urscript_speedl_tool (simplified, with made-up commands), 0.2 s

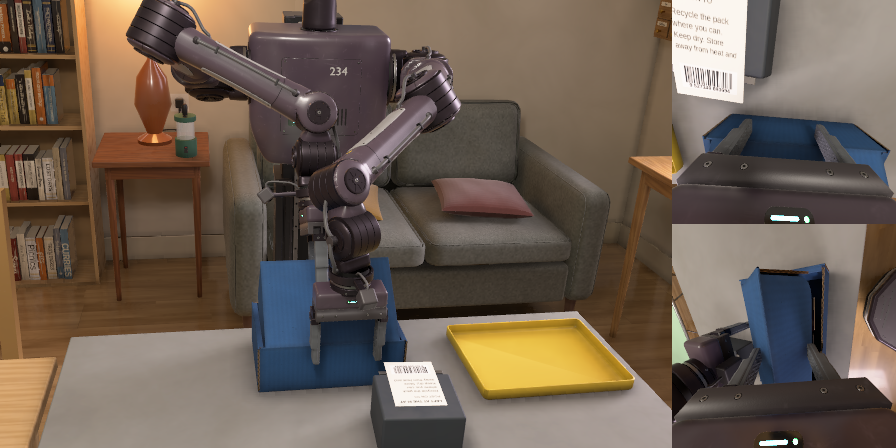R -6 564 1126, 7 91 -41, -15 42 90, 65. L 45 640 1010, 0 100 0, -99 0 -17, 90. Base. Camera 1493, 2 38 92, 100 -4 0

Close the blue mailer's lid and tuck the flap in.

right: speedl(in_tool([-0.002, 0.040, 0.069, -0.07, 0.01, 0.00]), a=5)
right: rq_move(107)
left: speedl(in_tool([0.000, 0.000, 0.000, 0.00, 0.00, 0.00]), a=5)
left: rq_move(47)
set_base([0.000, 0.000, 0.00])
